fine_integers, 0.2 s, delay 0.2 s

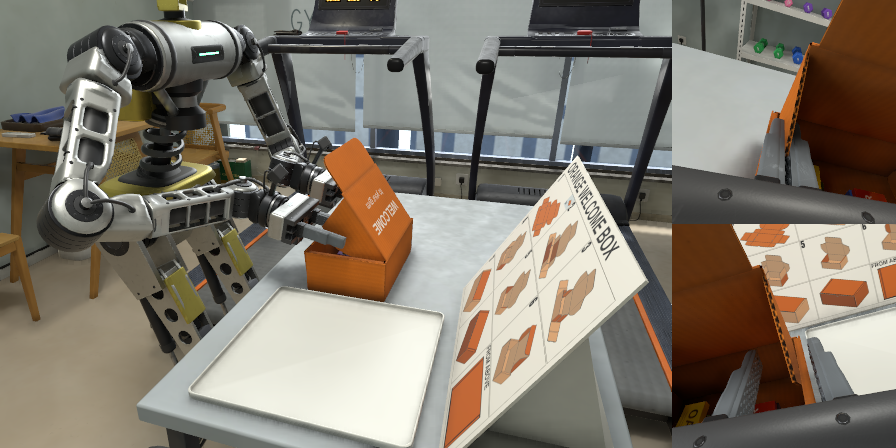R 459 -174 874, 98 -3 -21, -4 -100 -2, 44. L 459 23 875, 98 1 -21, 1 -100 3, 2. Base. Camera 706 -935 1219, -30 88 -38, 95 32 -1
45934,-17370,87389,24345,-659,19779,4434,45923,2349,87484,24344,417,19665,202,0,0,0

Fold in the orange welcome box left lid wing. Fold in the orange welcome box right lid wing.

42004,-16880,88142,24261,-762,19625,4435,45991,2405,87544,24332,450,19753,38,4,2,1
